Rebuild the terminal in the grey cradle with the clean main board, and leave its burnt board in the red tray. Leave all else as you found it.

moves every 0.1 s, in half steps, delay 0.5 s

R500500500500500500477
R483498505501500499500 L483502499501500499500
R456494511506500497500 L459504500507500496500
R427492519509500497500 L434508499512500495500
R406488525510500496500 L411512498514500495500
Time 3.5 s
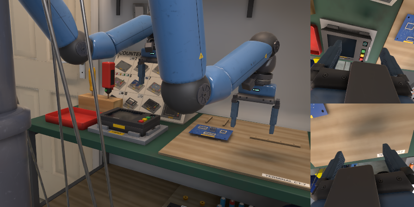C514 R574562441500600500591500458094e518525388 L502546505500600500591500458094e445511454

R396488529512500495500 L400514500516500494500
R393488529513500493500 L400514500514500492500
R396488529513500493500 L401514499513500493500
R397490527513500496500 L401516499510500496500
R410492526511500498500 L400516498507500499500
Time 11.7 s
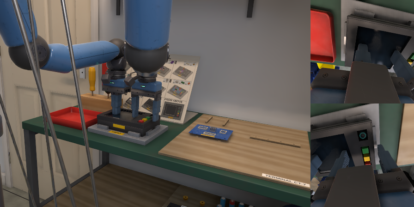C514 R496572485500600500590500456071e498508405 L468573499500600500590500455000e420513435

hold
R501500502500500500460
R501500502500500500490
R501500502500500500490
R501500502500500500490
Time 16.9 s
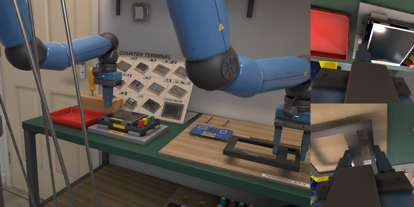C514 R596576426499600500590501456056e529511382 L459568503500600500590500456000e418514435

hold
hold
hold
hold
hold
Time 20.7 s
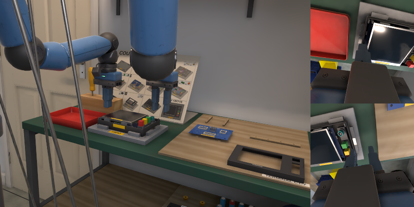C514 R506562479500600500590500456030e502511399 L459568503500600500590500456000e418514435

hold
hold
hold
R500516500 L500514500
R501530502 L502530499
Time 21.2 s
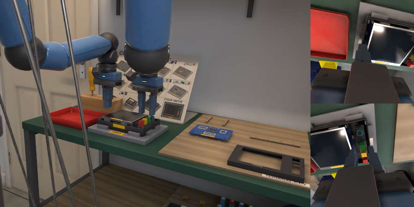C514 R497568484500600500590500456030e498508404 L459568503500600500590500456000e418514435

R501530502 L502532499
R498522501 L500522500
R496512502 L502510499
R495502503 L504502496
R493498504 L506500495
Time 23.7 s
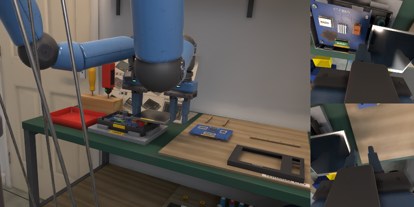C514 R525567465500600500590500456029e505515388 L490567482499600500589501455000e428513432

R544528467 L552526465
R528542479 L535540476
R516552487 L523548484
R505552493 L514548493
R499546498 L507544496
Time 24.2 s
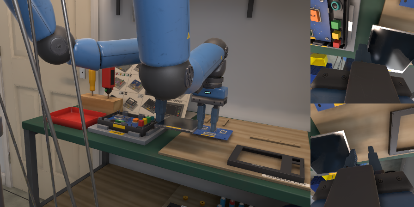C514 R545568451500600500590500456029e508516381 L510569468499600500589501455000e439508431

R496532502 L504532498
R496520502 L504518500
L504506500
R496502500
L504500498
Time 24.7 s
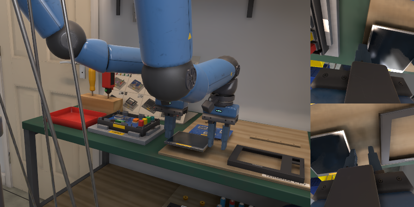C514 R552581446500600500590500456029e509517379 L516581464499600500589501455000e446505431

hold
L502500499
R502500499 L498500501
R507496496 L493496504
R505478497 L491474504
R502456504 L491446504
R502440521 L481422512
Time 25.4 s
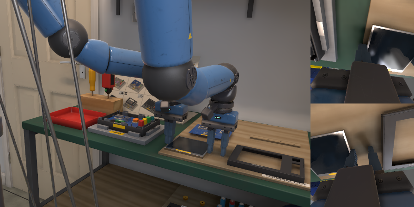C514 R552584446500600500590499456029e509517379 L516584464499600500589501455000e447504431

R504436545502500499497 L464414522502500499540
R506452571507500496500 L447428537509500496540
R510472591513498494500 L433450549518500491540
R511488599514498493500 L419472558522500491540
R511494599514498493500 L410484562522500491540
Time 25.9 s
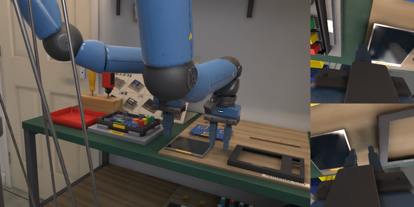C514 R553578447500600500590500456030e510517379 L514576465500600500589500455000e444506430

R511498598515498495500 L409488563521500489539
R510500591515498495500 L409490563522500491500
R508506574513498494500 L409490563521500492500
R507512555509500496500 L409490563521500492500
R505522538 L409490563524498490500
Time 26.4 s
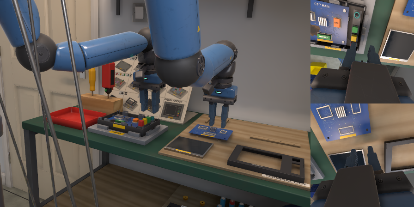C514 R555569469504600509590500457027e515512391 L497562477507599513589500455038e429513427

R503528523 L410488562525498488500
R501518511 L410486561529500486500
L412486557531500487500
L428488545530500488500
L450488534529500486500
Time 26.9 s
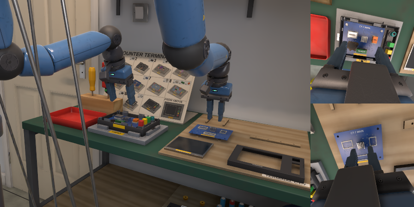C514 R558571490509598519591500458027e519505405 L472559495516593532589500455070e411518419

L470492542530500485500
L482496558530498488500
L493502575526498489500
L501506587520500490500
L504506581514500493500
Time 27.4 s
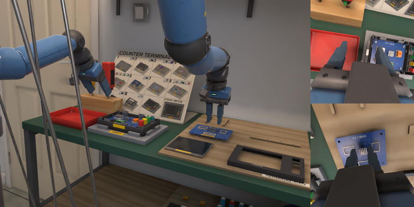C514 R558574492509598519591500458027e520503409 L450555509528579554589500455070e401519407

L507504564511500495500
L505502533507500496500
L503500510
hold
hold
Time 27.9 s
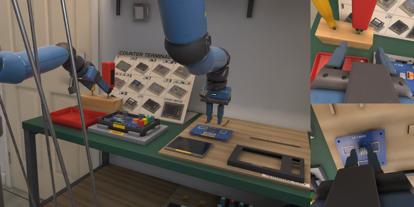C514 R558574492509598519591500458027e520503409 L447555528536561571589500455070e402519408

hold
L500500500
R501500502
R501500502
hold
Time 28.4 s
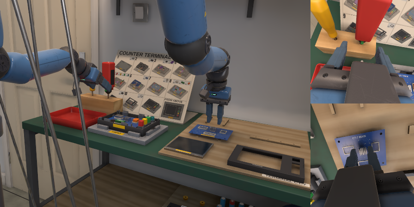C514 R558574492509598519591500458027e520503409 L448556534537557573589500455070e404519415

R500500500
hold
hold
L501516506500500500460
L504530512500498500460
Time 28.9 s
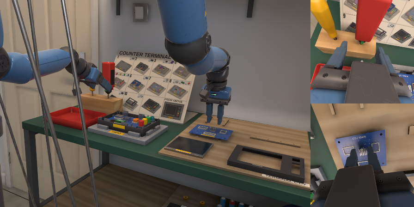C514 R558574492509598519591500458027e520503409 L448556534537557573589500455070e404519415

L506528513500498500460
L506520513500498500460
L506512513500500500465
L506504513
L504500507
hold
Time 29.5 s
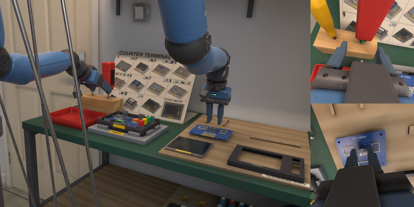C514 R558574492509598519591500458027e520503409 L448559535536557573590500456067e404519416

hold
L500500500500500500482
hold
hold
hold
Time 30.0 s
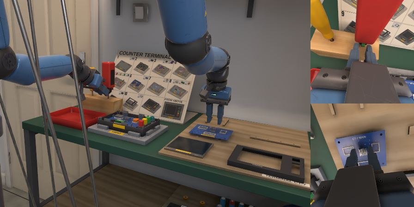C514 R558574492509598519591500458027e520503409 L450562539536557574590500456017e405518420

L499500498
L497500495
L495500489
L493500486
L492498484
hold
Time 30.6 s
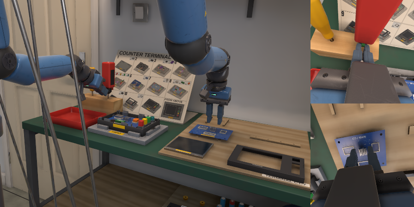C514 R558574492509598519591500458027e520503409 L450562539536557574590500456007e405518420

L499500498500500500540
L500498500500500500540
L500498500500500500540
L500498500500500500540
L499498498500500500540
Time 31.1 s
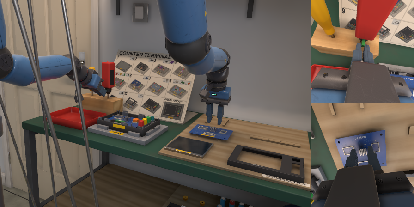C514 R558574492509598519591500458027e520503409 L449562536536557574590500456007e404519417

L499500498500500500540
L500500500500500500537
hold
hold
hold
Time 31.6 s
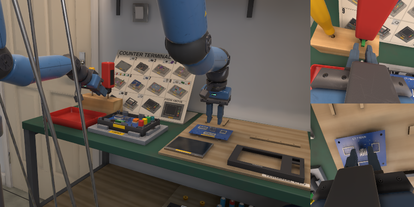C514 R558574492509598519591500458027e520503409 L449562536536557573590500456025e404519417

hold
hold
hold
hold
L508484516
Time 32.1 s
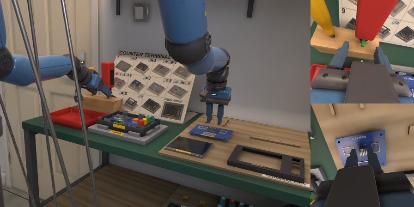C514 R558574492509598519591500458027e520503409 L449562536536558573590500456069e404519417

L516468532
L521460541
L521460543
L521460541
L517464534
L508478521
hold
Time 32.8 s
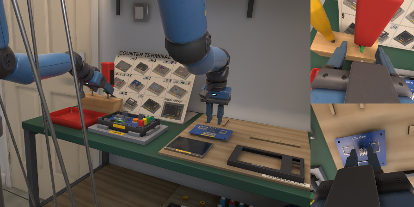C514 R558574492509598519591500458027e520503409 L450559539536557574590500456070e405518420

hold
hold
L501500497500504500500
L501500497500508500460
L499500498500506500460
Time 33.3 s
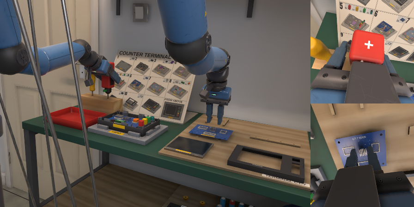C514 R558575492509598519591500458027e520503409 L455550549536557573590500456070e409516430

L500500500500504500460
hold
hold
L499498498500500500460
L499498498500500500490
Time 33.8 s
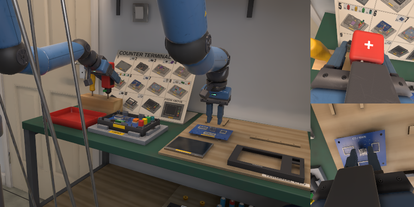C514 R558574492509598519591500458027e520503409 L455550549538558572588500453070e409516430

L500498500500500500490
L500498500500500500490
hold
hold
hold
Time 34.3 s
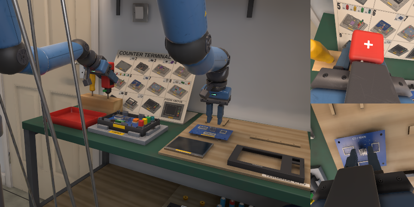C514 R558574492509598519591500458027e520503409 L455550549539558572587500452046e409516430

hold
L499480498
L500460500
L500438500
L500422500498500501500
L502416499
L504422494
L511440472501500502500
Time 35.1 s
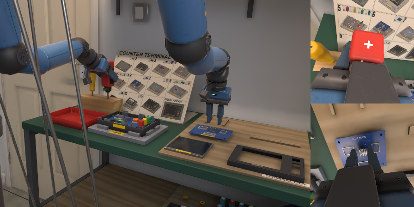C514 R558575492509598519591500458027e520503409 L455547549539558572587500452046e408516430

L521462447501502502500
L530486420
L537500403500502500500
L541510399500504500500
L541514408
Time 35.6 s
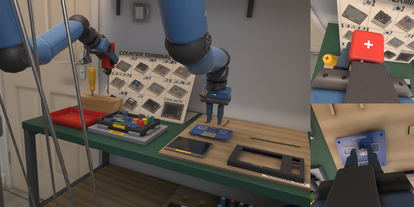C514 R558574492509598519591500458027e520503409 L456528548539558571588500452046e409516433

L539524431
L535534458
L523542479499502498500
L512542492
L503532496
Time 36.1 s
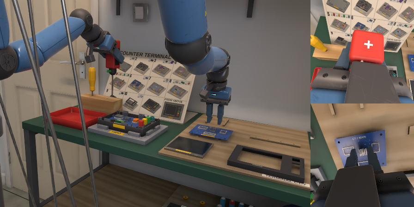C514 R558574492509598519591500458027e520503409 L465527525540559570587502450046e407518419

L501518497
L499510498
L499508498
L499504498
hold
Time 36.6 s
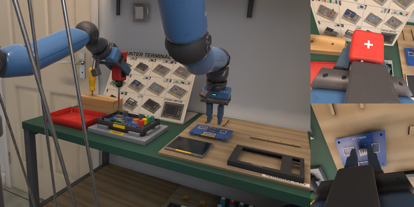C514 R558575492509598519591500458027e520503409 L472537517541559570586501449046e403519411

hold
L499504498
L499508498
L499510498
L499510498
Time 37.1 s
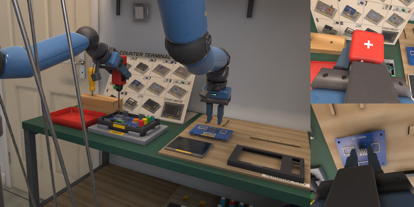C514 R558574492509598519591500458027e520503409 L472540516541559570586501449046e403519411

hold
hold
hold
L500510500
L499518498
L499520498
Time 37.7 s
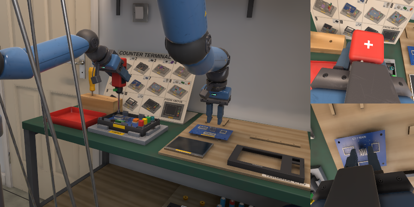C514 R558574492509598519591500458027e520503409 L472542516541559570586501449046e402519410

hold
hold
hold
hold
hold
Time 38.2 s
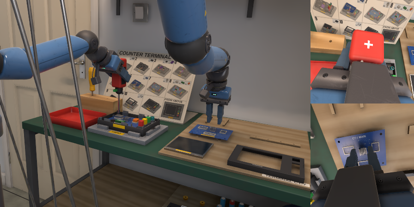C514 R558574492509598519591500458027e520502409 L472542516541558570586501449046e402519410

hold
hold
hold
hold
hold
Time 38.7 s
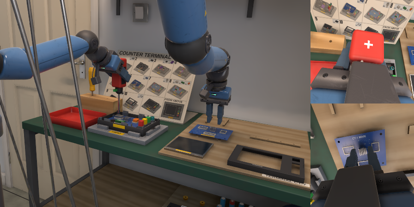C514 R558574492509598519591500458027e520502409 L472542516541558570586501449046e402519410

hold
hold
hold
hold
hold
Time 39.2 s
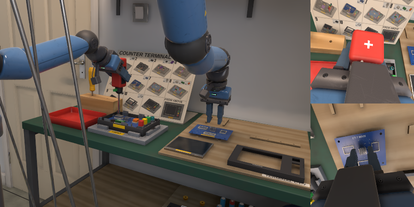C514 R558574492509598519591500458027e520503409 L472542516541558571586501449046e402519410

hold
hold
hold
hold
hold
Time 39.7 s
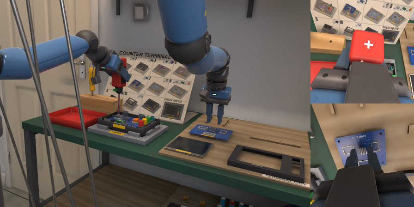C514 R558574492509598519591500458027e520503409 L472542516541558571586501449046e402519410

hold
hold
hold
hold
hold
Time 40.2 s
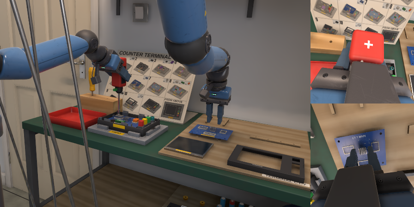C514 R558574492509598519591500458027e520503409 L472541516541558571586501449046e402519410

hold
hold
L499506503
L503484501
L521470492
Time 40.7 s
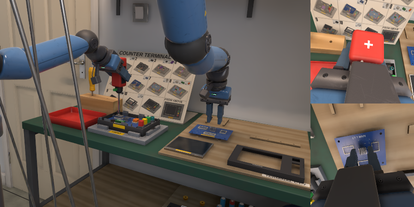C514 R558574492509598519591500458027e520503409 L472541516541558571586501449046e402519410

L541466479
L564480463
L582492454
L585498455
L577502462
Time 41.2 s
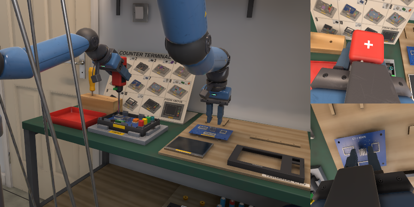C514 R558575492509598519591500458027e520503409 L472540516541559570586501449046e403519410

L552512474
L529520486
L510518493
L500512496
L498510496
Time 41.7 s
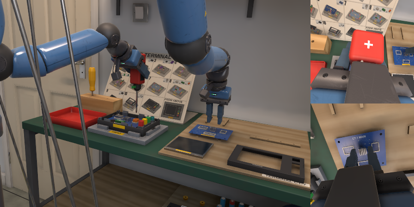C514 R558574492509598519591500458027e520503409 L492536506540559570586501449046e407519414

L499510498
L500506500
hold
hold
L499512498
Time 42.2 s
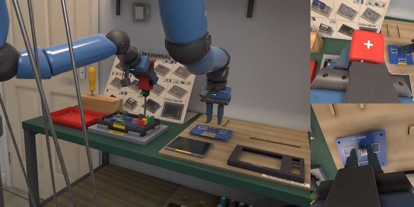C514 R558574492509598519591500458027e520503409 L497541503541559570586501449046e410518416

L499520498
L499522498
hold
hold
hold
hold
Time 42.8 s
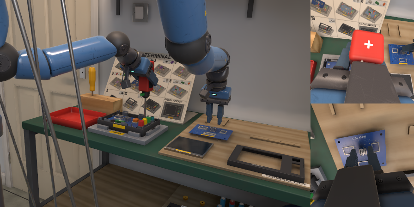C514 R558574492509598519591500458027e520502409 L498542503541558570586501449046e410518416

hold
hold
hold
L499524503
hold
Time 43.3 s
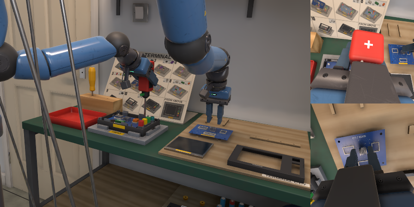C514 R558574492509598519591500458027e520502409 L498542503541558570586501449046e410518415

hold
hold
hold
hold
hold
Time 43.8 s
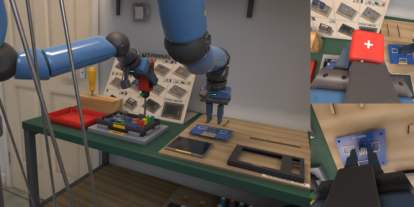C514 R558574492509598519591500458027e520503409 L498542503541558570586501449046e410518415

hold
hold
hold
hold
hold
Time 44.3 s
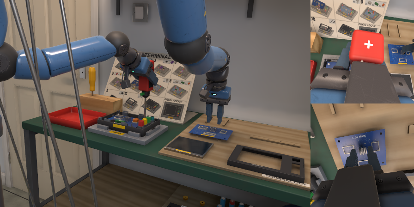C514 R558574492509598519591500458027e520503409 L498541503541558571586501449046e410518415

hold
hold
hold
hold
L498506501
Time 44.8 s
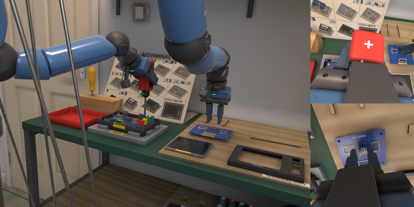C514 R558574492509598519591500458027e520503409 L498541503541558571586501449046e410518415

L496484497
L488472479
L476468452
L463480425
L460492415
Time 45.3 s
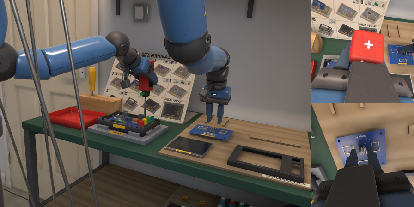C514 R558574492509598519591500458027e520503409 L498541503541558571586501449046e410518415

L467508434
L480520461
L493520486
L499518498
L502514499
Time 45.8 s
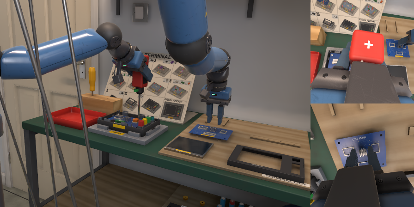C514 R558574492509598519591500458027e520503409 L491536491541559570586501449046e403519410

L501510497
L498504496
hold
hold
hold
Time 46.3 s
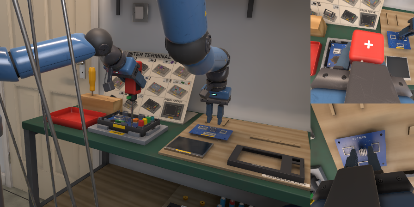C514 R558575492509598519591500458027e520503409 L488541484541559570586501449046e394518406

L500512500
L499520498
L497522499
hold
L499524503
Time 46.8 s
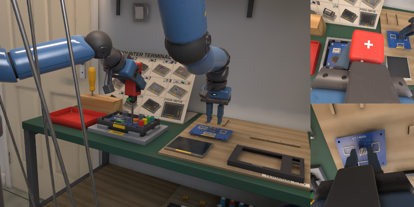C514 R558574492509598519591500458027e520503409 L488542484541558570586500449046e394518405

hold
hold
hold
hold
hold
